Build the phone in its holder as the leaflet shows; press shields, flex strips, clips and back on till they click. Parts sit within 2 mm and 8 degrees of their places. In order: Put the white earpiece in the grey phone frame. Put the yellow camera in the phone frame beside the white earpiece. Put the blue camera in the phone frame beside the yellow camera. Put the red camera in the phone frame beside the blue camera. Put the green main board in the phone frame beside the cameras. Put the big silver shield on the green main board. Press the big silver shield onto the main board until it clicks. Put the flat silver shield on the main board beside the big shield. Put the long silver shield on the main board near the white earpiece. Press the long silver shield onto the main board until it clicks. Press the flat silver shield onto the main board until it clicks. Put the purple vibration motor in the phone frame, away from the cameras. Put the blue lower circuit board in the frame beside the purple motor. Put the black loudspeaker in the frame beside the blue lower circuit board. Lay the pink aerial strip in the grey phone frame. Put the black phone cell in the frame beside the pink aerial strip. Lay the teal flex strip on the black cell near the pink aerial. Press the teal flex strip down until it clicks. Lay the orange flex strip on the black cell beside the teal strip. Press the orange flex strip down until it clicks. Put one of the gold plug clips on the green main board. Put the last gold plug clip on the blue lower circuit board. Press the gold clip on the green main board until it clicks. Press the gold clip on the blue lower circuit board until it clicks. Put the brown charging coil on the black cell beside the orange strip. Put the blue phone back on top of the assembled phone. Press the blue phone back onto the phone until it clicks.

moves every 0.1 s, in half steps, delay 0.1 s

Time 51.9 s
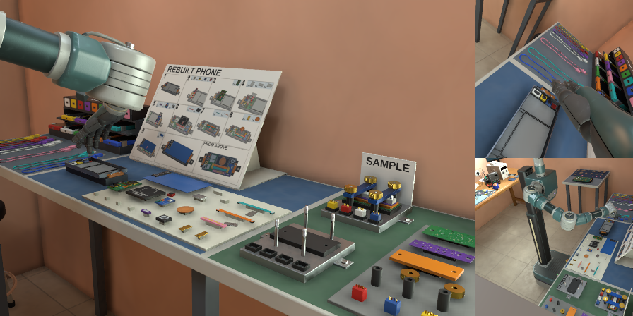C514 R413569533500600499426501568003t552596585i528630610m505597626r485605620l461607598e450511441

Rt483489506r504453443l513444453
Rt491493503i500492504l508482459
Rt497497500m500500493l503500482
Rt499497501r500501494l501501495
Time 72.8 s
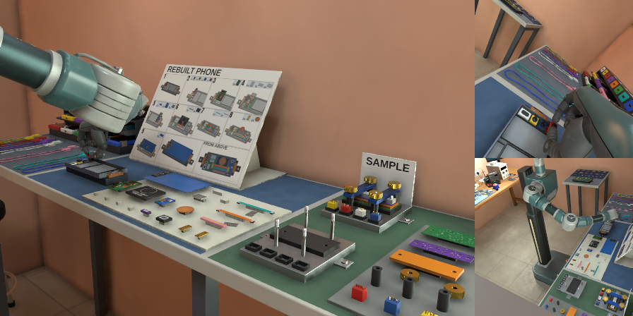C514 R403573544479597514426474563002t518534606i518557608m506544564r490542558l478541553e442520444

hold
hold
R498504499
R498506499
R498510499
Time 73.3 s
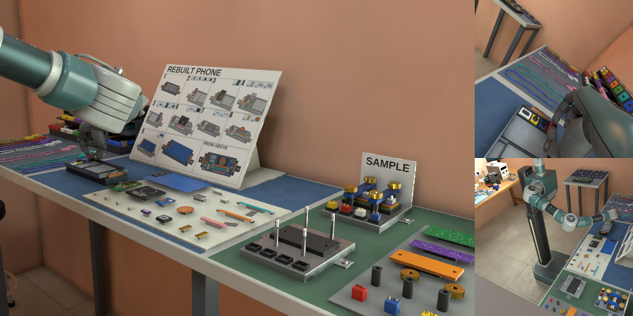C514 R403573543479597514426474563002t518534606i518557608m506544564r490542558l478541553e442521444

R498510499
R498508499
R496504501
hold
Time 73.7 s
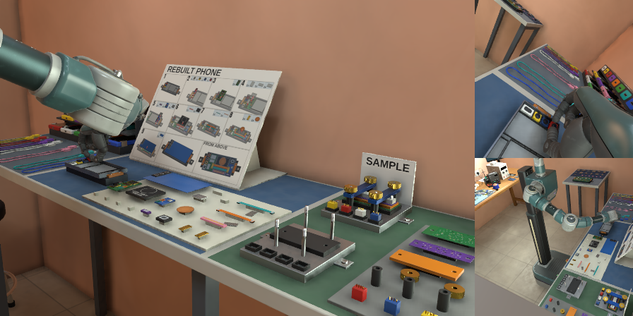C514 R403575544479597514426474563002t518534606i518557608m506544564r490542558l478541553e441522444

R498500499
hold
hold
hold
Rt499503498r500501499
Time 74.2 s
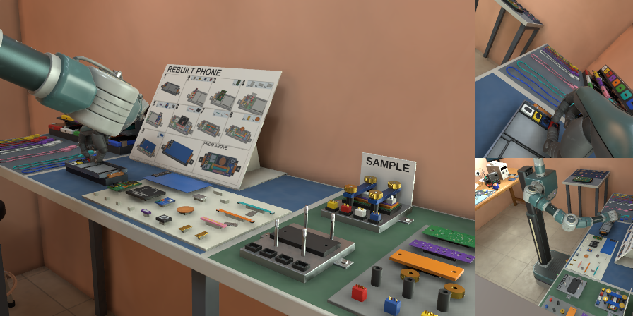C514 R403575544479597514426474562002t518534606i518557608m506544564r490542558l478541553e441522444

Rt499502499i500498499
Rt501500500i500499500r500499500
Rt501499500i500501500r500499500
Rt500498500i500502500
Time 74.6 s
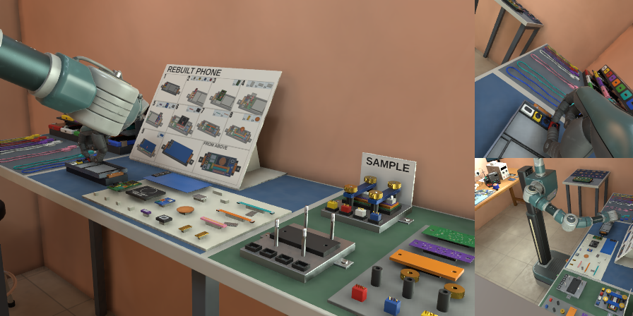C514 R403575544479597514426474563002t518534606i518558608m506544564r490542558l478541552e441522444

Rt500497500i500503500
Rt499499500i499503500m500499505r500500502l500500502
hold
hold
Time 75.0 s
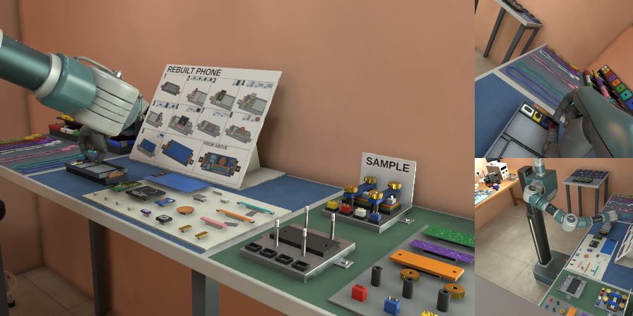C514 R403575544479597514426474563006t518531606i518561608m506543567r490541559l478541553e441522444

Ri500501500m500500501r500500502l500500501
R498494499
R498486499
R500478500l501499501
R505474497m500500502r500500502l501500501
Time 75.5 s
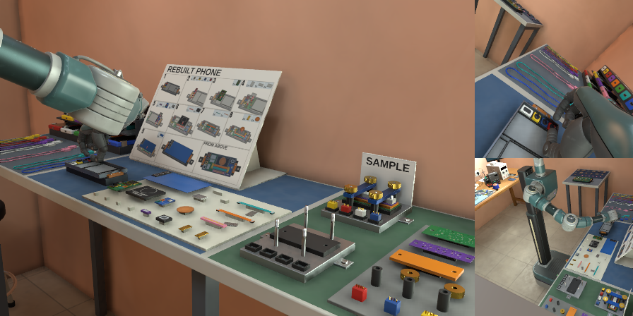C514 R403575544479597514426474563006t518532606i518562608m506543569r490541561l478541555e442521444

R513476498m500500503l500500502
R513484498m500500504r500500502l500500502
R507492498m500500502r500500502
Rm500500502r500500502l500500501
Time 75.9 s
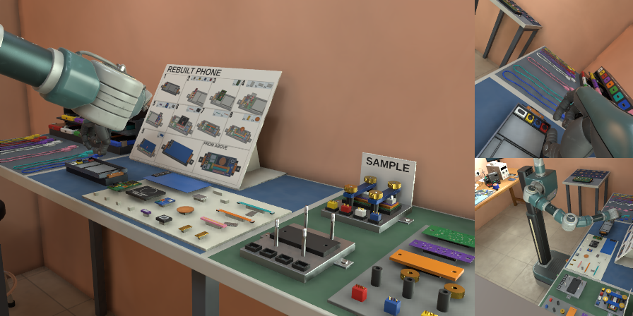C514 R405570543479597514426474563006t517532606i518562608m506543572r490541563l478540557e443519444

Rl500500501
Rm500501502r500499501
R503496489499502498500t500495501i500505500r500499501
R517492470495502494500t499489500i499511499
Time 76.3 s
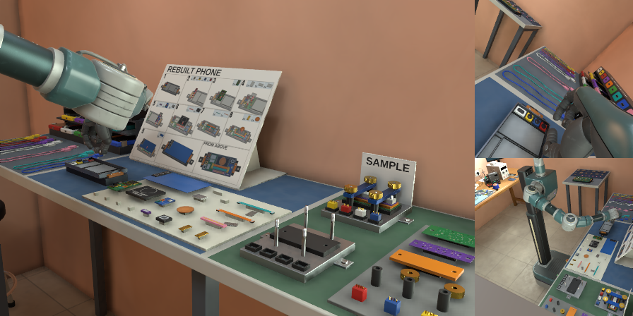C514 R406569543479597514426475563006t517532606i518562608m506543574r490541565l478540558e444519443

R535490446493502489500t499489500i499511499l501499501e543478461
R550494425491502489500t499493500e555474443
R557498415491502489500
R558504411491502489500t500499500
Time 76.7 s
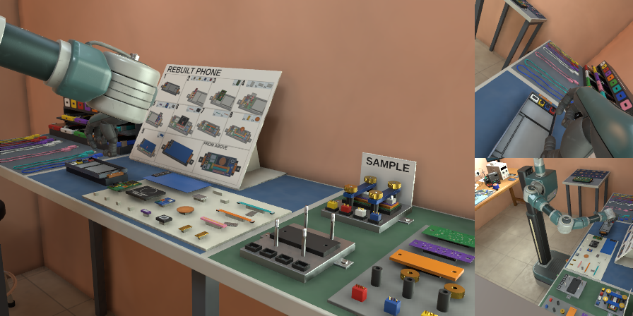C514 R415568530486599509426483565024t516520607i517574607m506544574r490540566l479539559e452515435

R558506411489500486500
R558510411489500486500e536480427
R554510416491502487500e531480432
R550512423489502488500e524480440
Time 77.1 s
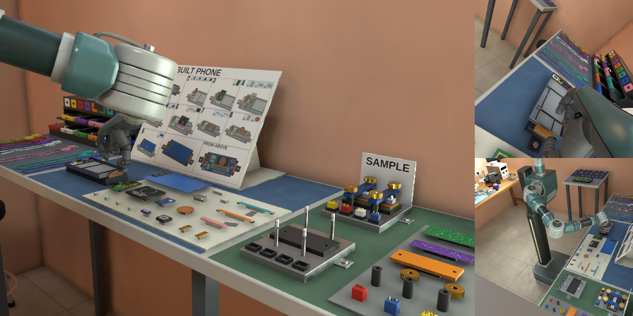C514 R426569513494600504425493566024t517520607i517574607m506544574r490540566l479539559e462512418

R539514439491502489500
R528518456492502491500
R514516473493500494500
R505508489
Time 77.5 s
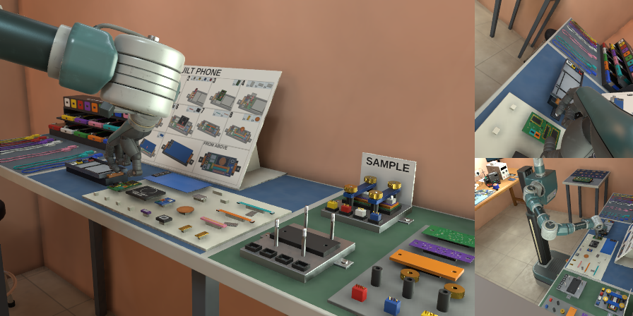C514 R436573498502600497427504568025t517520607i517574607m506544574r490540566l479539559e465509407

hold
hold
hold
R494508498
R492518498
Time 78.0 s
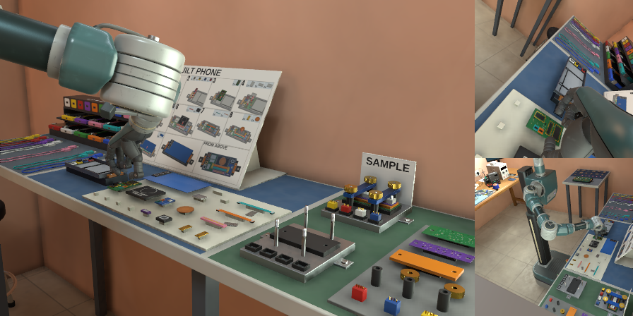C514 R437574498503600496426505567025t517520607i517574607m506544574r490540566l479539559e466509407

R492522498
R496518499
R496512499
R496508499
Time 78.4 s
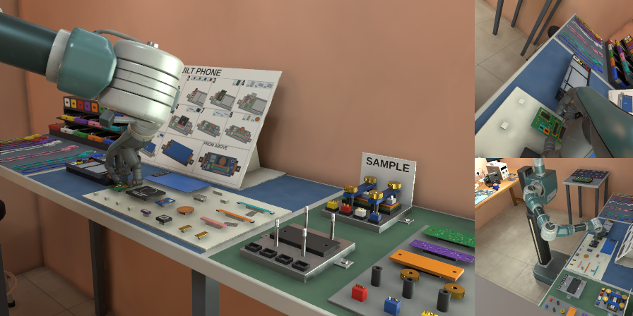C514 R436578497503600496426505567025t517520607i517574607m506544574r490540566l479539559e465511407

hold
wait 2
Rt500505500i500495500
hold
Ri500495500
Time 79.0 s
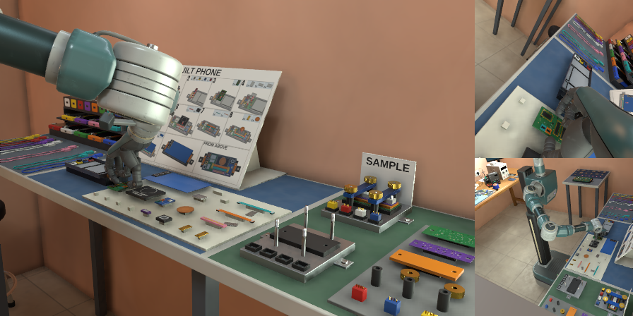C514 R436579497503600496426505567023t517520607i517573607m506544574r490540566l479539559e465511407

Rt501503500i501495500
Rt500500499i500498499m500500499
Rt500502498i500496498m500500497r500500498l500500498
R498500499500502500500t500505498i501495498r500500497l501500497
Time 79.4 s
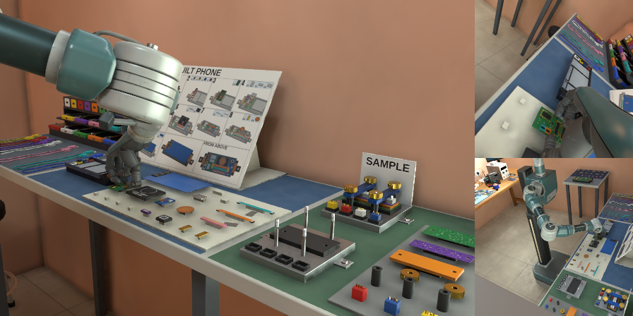C514 R436579497503600496426505567019t517523607i517569608m506544574r490540566l479539559e465511407

Rm500500497
R498498501t500507498i501493498m500500497r500500497l501501497
R498492501m500500497r500500497
R498486499m500500497l500500498
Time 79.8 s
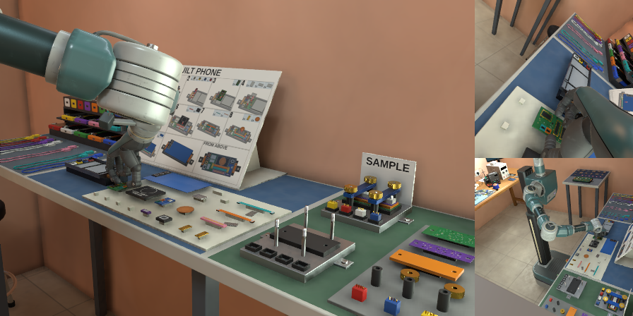C514 R436579497503600496427505568019t517523607i517569608m506544570r490540562l479540555e465511407

R498480499m500500497r500500497l500500498
R496476499
R498474499m500500497r500501497l500501498
R498480499
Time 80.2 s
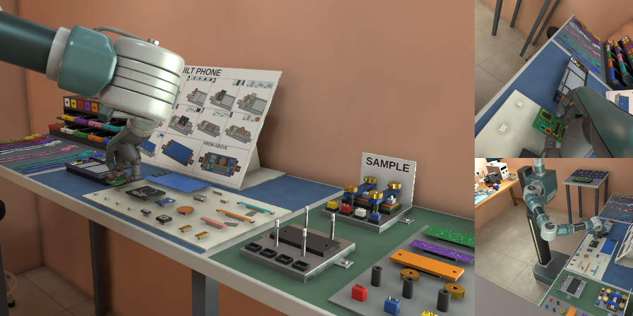C514 R436574497503600496427505568019t517523607i517569608m506544566r490540559l479540553e465510406

R498490501m500500497l500501498
Rm500501498r500501499
hold
hold
R478482518502500501500r499501499l500501500
